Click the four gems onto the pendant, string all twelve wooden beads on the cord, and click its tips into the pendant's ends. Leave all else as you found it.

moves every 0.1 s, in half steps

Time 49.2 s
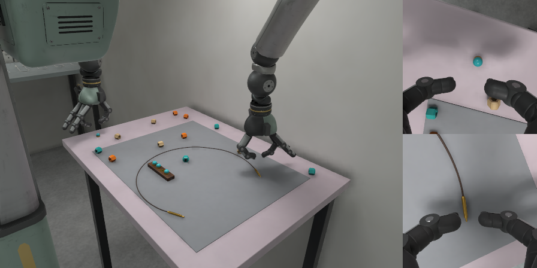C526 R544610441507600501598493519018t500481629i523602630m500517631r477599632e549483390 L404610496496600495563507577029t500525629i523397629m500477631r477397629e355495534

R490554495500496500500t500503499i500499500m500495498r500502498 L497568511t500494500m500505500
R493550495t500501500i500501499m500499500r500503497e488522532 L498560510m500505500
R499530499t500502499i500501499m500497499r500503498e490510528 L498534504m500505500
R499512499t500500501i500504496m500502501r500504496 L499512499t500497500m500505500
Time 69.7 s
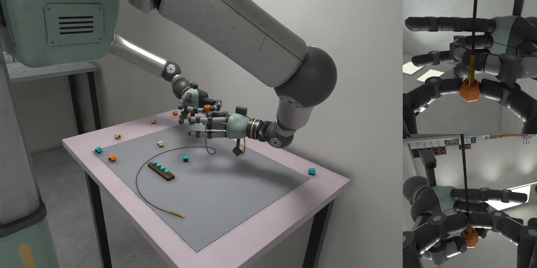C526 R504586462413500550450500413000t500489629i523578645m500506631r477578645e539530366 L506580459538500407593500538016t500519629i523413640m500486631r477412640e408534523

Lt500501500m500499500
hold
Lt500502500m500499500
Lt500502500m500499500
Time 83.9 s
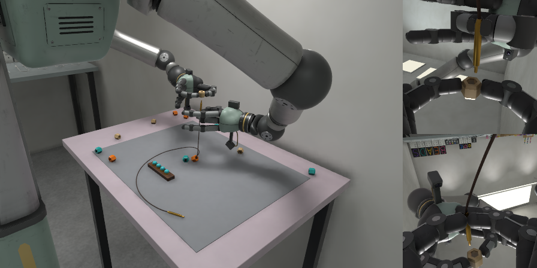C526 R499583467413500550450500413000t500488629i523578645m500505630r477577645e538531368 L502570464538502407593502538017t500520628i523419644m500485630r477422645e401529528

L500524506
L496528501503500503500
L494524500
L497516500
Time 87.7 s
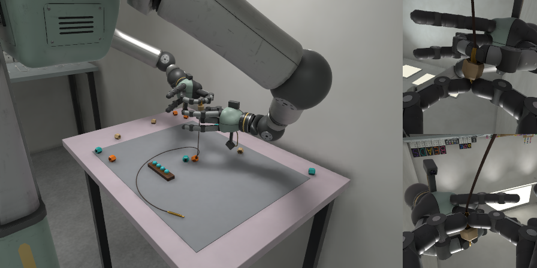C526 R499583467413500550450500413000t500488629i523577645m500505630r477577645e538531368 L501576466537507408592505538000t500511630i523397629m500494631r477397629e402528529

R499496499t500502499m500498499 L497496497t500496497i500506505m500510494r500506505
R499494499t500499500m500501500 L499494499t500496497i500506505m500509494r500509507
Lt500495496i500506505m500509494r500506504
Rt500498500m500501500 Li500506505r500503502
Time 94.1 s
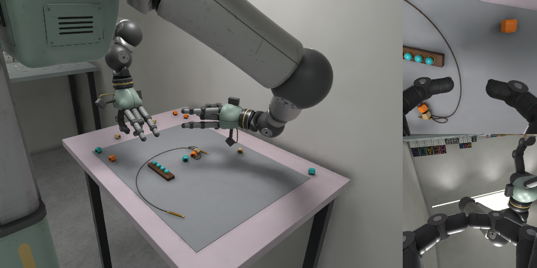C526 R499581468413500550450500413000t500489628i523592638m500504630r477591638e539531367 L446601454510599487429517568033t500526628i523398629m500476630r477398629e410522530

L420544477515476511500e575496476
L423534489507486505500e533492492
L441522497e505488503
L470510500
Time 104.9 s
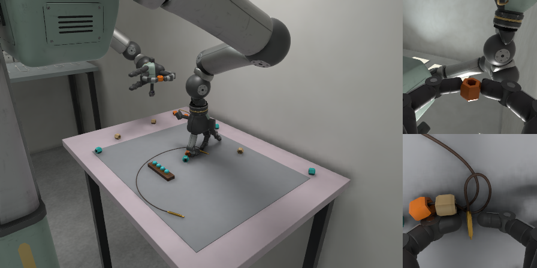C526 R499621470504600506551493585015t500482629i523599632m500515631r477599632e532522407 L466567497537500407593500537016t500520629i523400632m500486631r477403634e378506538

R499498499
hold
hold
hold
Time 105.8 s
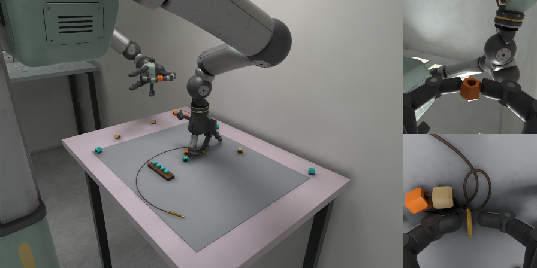C526 R501621469504600506552493585015t500482629i523599632m500515631r477599632e532522406 L466567497537500407593500537016t500520629i523400632m500486631r477403634e378506538

R502502496
R493502501
R487502506e492498515
R483500508t500500501
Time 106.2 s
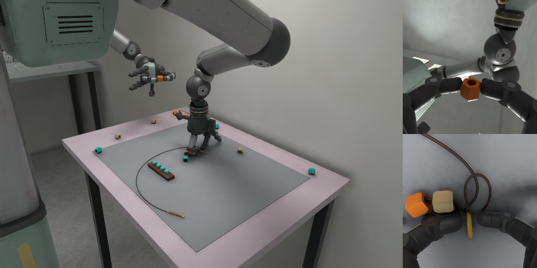C526 R500621470504600506551493585014t500483628i523599632m500515631r477599632e532522407 L466567497537500407593500537016t500520629i523400632m500486631r477403634e378506538

R484500506
R496500498
R507498493t500499502
hold
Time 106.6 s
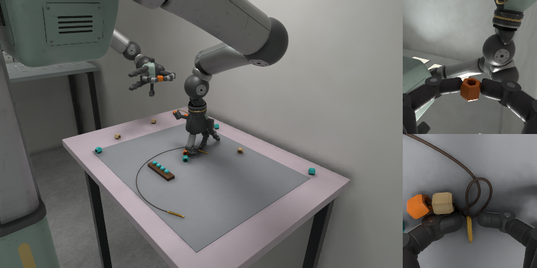C526 R499621470504600506551493585014t500483629i523599632m500515631r477599632e531522408 L466567497537500407593500537016t500520629i523400632m500485631r477403634e378506538

R503498495
Rt500499501
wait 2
R502502496
hold
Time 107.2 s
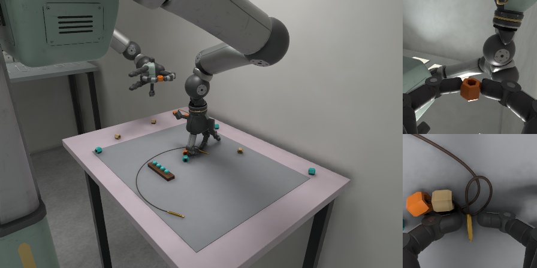C526 R499621470504600506551493585014t500483629i523599632m500515631r477599632e532522407 L466567497537500407593500537016t500520629i523400632m500486631r477403634e378506538

R494502500t500498501
R487502506
R481502509
R483502508
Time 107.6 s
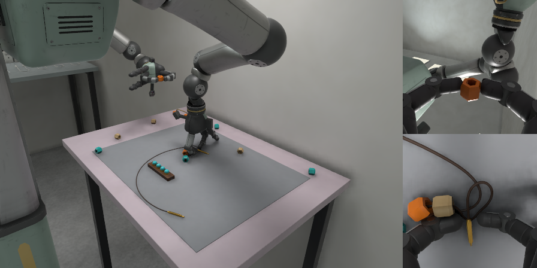C526 R498621471504600506551493585014t500483629i523599632m500515631r477599632e530522409 L466567497537500407593500537016t500520629i523400632m500486631r477403634e378506538

R490502504
R502502496
R513498488
R521496484
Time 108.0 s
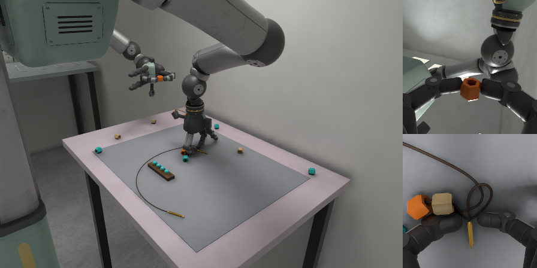C526 R497621471504600506551493585015t500483629i523599632m500515631r477599632e530522409 L466567497537500407593500537016t500520629i523400632m500485631r477403634e378506538

R515498489
hold
hold
hold
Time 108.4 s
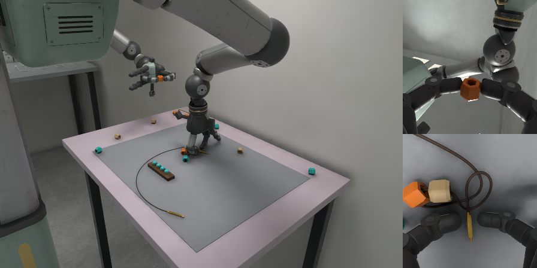C526 R499621470504600506551493585015t500482629i523599632m500515631r477599632e531522407 L466567497537500407593500537016t500520629i523400632m500486631r477403634e378506538

R500502497t500504500i500504497m500497500r500504497
R500504497t500505500m500495500
R500504497t500505500m500495500
Rt500504500m500495500
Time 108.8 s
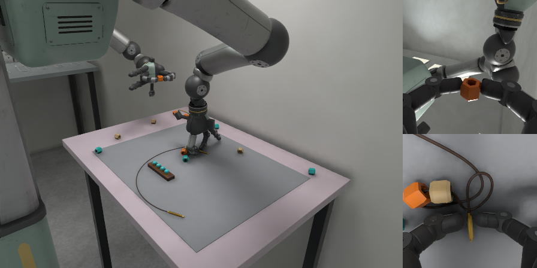C526 R499621470504600506551493585008t500486629i523602630m500511631r477602630e531522407 L466567497537500407593500537016t500520629i523400632m500486631r477403634e378506538

Rt500503500m500495500
Rt500503501m500495500
Rt500503501m500495500
Rt500499500m500498499
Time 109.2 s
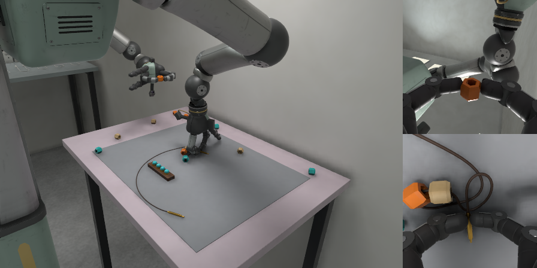C526 R499621470504600506551493585001t500489629i523602629m500507631r477603629e531522407 L466567497537500407593500537016t500520629i523400632m500486631r477403634e378506538

Rt500501499i500498502m500496497r500497502
Ri500495504m500495496r500495504
Rt500503499i500494505m500495497r500494505
R500500497i500495504r500494505
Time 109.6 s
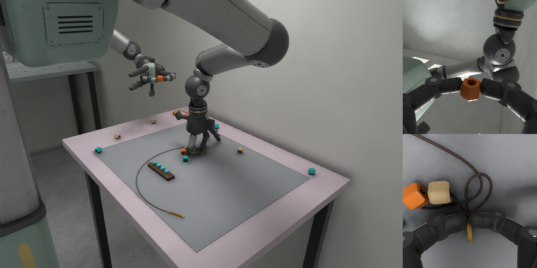C526 R499621470504600506551493585000t500489628i523598633m500506630r477598633e531522407 L466567497537500407593500537016t500520629i523400632m500486631r477403634e378506538

R500488497i500494504r500494505
R500472497501496501500i500495504r500494504
R501454499507472510500i500494504m500494497
R502446496515446519500t500503498i500494504r500496502e545462454
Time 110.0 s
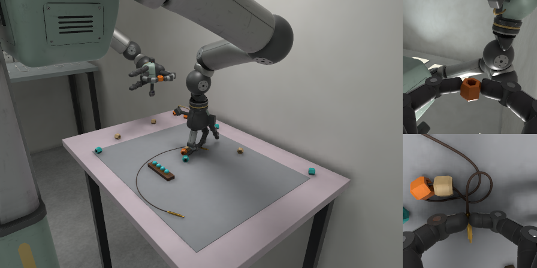C526 R499616470500600508544493589000t500489628i523592637m500506630r477591638e534520405 L466567497537500407593500537016t500520629i523400632m500486631r477403634e378506538

R505450493523430522500t500504498m500493496r500494503e550460436
R503462492529422523500t500505497i500494503m500492495r500493504
R505468493534418523500i500494503r500493504
R504470496540420521500i500494503r500494503
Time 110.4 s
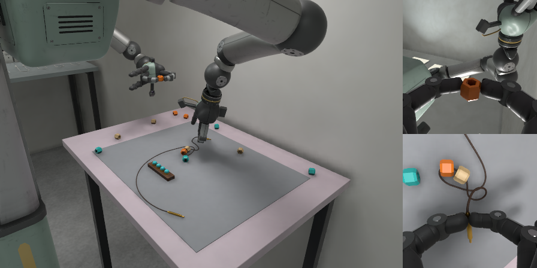C526 R499607469476595521492477597000t500489628i523585642m500506630r477584642e544513390 L466567497537500407593500537016t500520629i523400632m500486631r477403634e378506538

R504472496547422517500i500494503r500495503
R502474493552426513500
R502476493555430510500e511494452
R503476495562432509500e509492462
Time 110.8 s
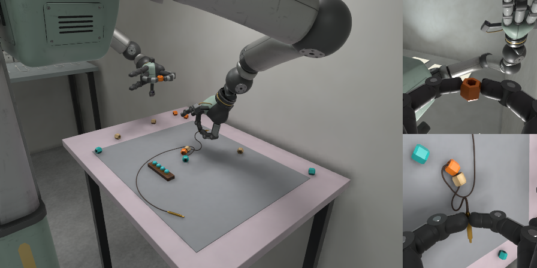C526 R499601469451581533448442564000t500489628i523580644m500506630r477579645e547511377 L466567497537500407593500537016t500520629i523400632m500486631r477403634e378506538

R503478495565438506500
R502478493569442502500i500498501m500492496r500499500
R499480493574446501500
R500478494578450500500
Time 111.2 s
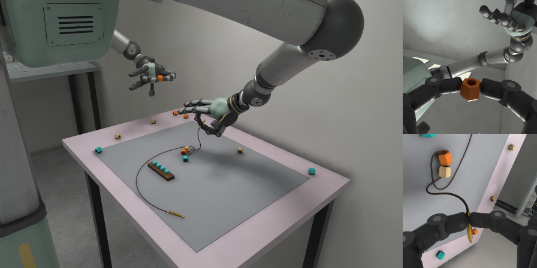C526 R500595469432559543435424501000t500489628i523578645m500506631r477578645e548512371 L466567497537500407593500537016t500520629i523400632m500486631r477403634e378506538

R500478494579456499500
R500476494582462496500
R497476494585470496500
R497474494587474495500
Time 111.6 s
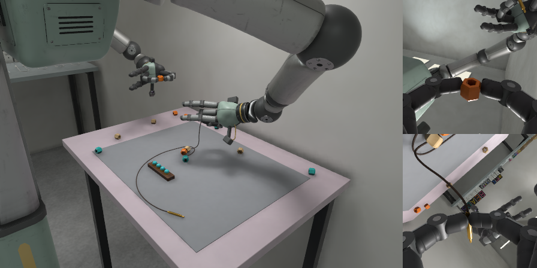C526 R500590468419531549442445440000t500489629i523578645m500506631r477578645e547516369 L466567497537500407593500537016t500520629i523400632m500486631r477403634e378506538

R497472494584480495500
R497472494577486496500
R497474494561494496500
R499476496548498497500
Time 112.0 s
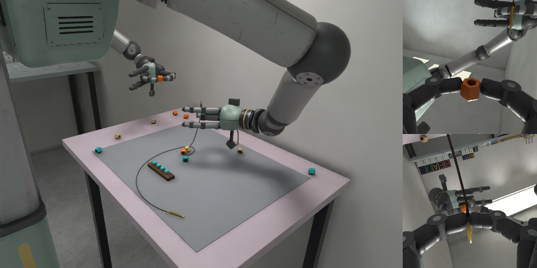C526 R499584467414506550449489414000t500489629i523578645m500506631r477578645e544522369 L466567497537500407593500537016t500520629i523400632m500486631r477403634e378506538

R499484496528500499500
hold
hold
hold
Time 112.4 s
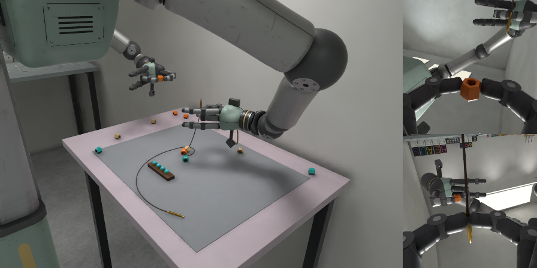C526 R499582467414500551449500414000t500489629i523578645m500506631r477578645e543523368 L466567497537500407593500537016t500520629i523400632m500486631r477403634e378506538

hold
L522498483
L547498466
L571498447
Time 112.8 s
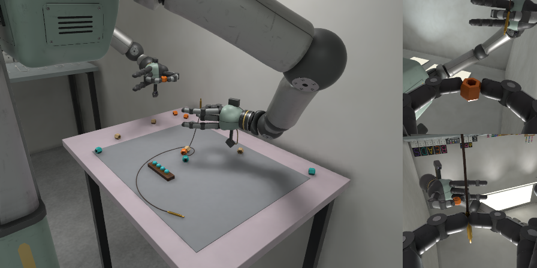C526 R499582467414500551449500414000t500489629i523578645m500506631r477578645e543523368 L471567494537500407593500537016t500520629i523400632m500486631r477403634e381508538

L587500435
L593500430501500499500
L589498431
L575498427e566524487
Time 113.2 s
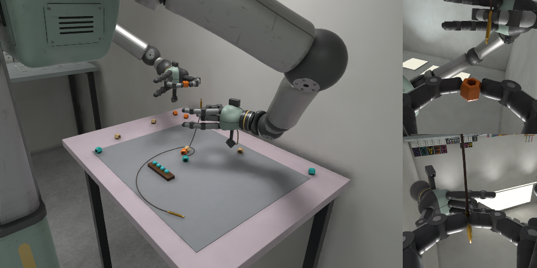C526 R499582467414500551449500414000t500489629i523578645m500506631r477578645e543523368 L491567479537500407593500537016t500520629i523400632m500486631r477403634e395515536

L558500424
L541500429
L524500443
L510500469
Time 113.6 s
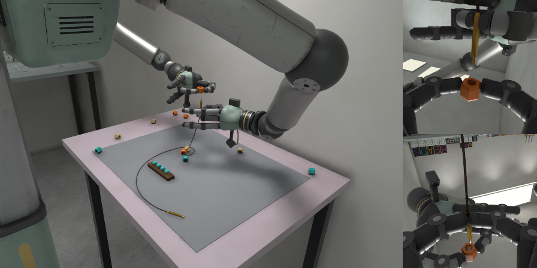C526 R499582467414500551449500414000t500489629i523578645m500506631r477578645e543523368 L501567464537500407593500537016t500520629i523400632m500486631r477403634e404519533

L501500489
hold
L497498500
hold
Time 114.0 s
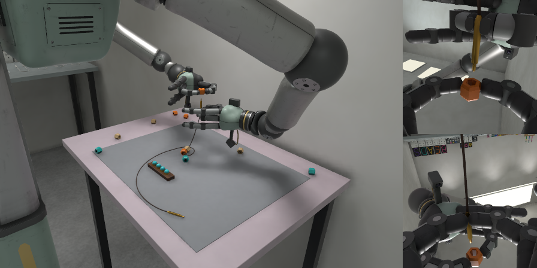C526 R499582467414500551449500414000t500489629i523578645m500506631r477578645e543523368 L502567463537500407593500537016t500520629i523400632m500486631r477403634e404519533

hold
hold
L497498500
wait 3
L499508501501500501500
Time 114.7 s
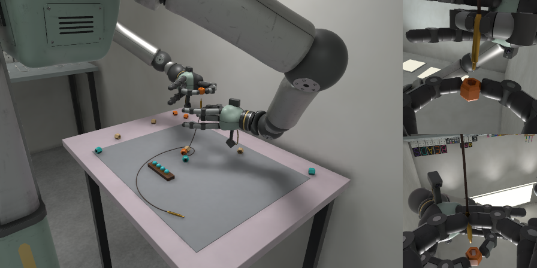C526 R499582467414500551449500414000t500489629i523578645m500506631r477578645e543523368 L502567464537500407593500537016t500520629i523400632m500486631r477403634e404519533

L497520503503500503500
L497526503
L499528501
L499524499
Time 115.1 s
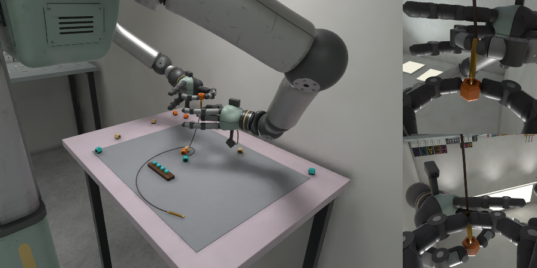C526 R499582467414500551449500414000t500489629i523578645m500506631r477578645e543523368 L502573464537502407593501537016t500520629i523400632m500486631r477403634e405521532

L499518499
L497508497
hold
hold
